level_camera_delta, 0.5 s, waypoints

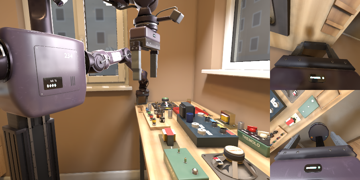R 33 22 433, 0 100 0, -46 0 -89, 110. L 57 323 1312, -6 98 18, -95 0 -32, 76. Base. Camera 338, 0 15 99, 100 2 0

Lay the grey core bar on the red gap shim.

R500500499500500500500 L505431423498486499490 B500500500
